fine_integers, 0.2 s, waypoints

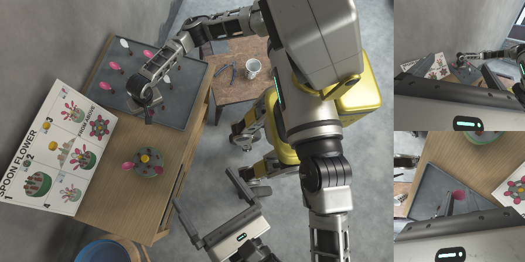R 480 -107 145, -1 2 -100, 93 37 0, 27. L 332 233 578, 43 -89 -16, -90 -40 -19, 110. Base. Camera 356 283 1113, -4 -29 -96, -99 12 0
48004,-10721,14490,-17602,-25813,-219,2733,33224,23342,57821,16109,-12455,15409,11000,0,0,0

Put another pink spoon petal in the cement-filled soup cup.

47458,-7839,14990,-12452,-28585,-285,1743,33140,23390,57833,16107,-12452,15410,11000,0,0,1
